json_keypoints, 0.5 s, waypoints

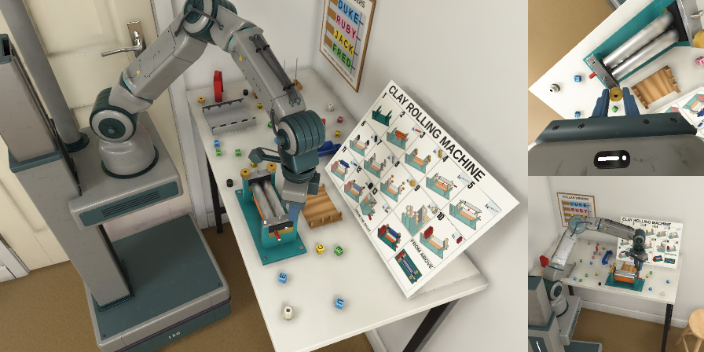R 338 -469 116, 0 1 -100, 62 78 1, 24. Camera 24 -932 796, 32 62 -72, 89 -46 0
{"arm": {"points": [337.6, -469.9, 236.1, 324.3, -485.9, 115.9, 351.7, -451.6, 116.3]}}

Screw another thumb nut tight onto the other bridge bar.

{"arm": {"points": [337.2, -469.1, 235.9, 339.4, -497.6, 115.6, 336.1, -438.8, 116.1]}}
